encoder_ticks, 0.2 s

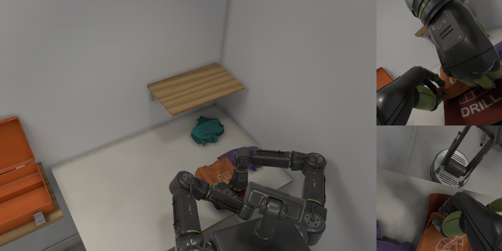R joints 87 41 -92 105 88 -88 -104, 466 -179 71, 58 -12 -81, -79 15 -59, 2, tips 19 42 122, 16 60 126, 4 58 125, -12 54 120, -28 54 109. L joints 91 -9 -116 108 35 -115 135, 431 -54 76, 50 13 -85, -82 -24 -52, 0, tips 18 -45 122, 30 -58 126, 3 -56 125, -12 -50 122, -28 -52 109. Torso joints 362. Base. Camera -404 441 1429, 67 -26 -70, -32 -95 5
3042,2513,1004,3247,3046,1051,860,2,19,42,122,16,60,126,4,58,125,-12,54,120,-28,54,109,3085,1945,725,3280,2444,735,3585,0,18,-45,122,30,-58,126,3,-56,125,-12,-50,122,-28,-52,109,362,0,0,2048

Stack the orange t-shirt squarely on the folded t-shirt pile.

3031,2526,997,3274,3032,1062,876,0,20,69,108,20,39,117,4,48,120,-12,53,120,-28,54,109,3093,1918,697,3279,2474,738,3624,0,20,-71,107,20,-38,117,4,-46,120,-12,-50,122,-28,-52,109,364,0,0,2048
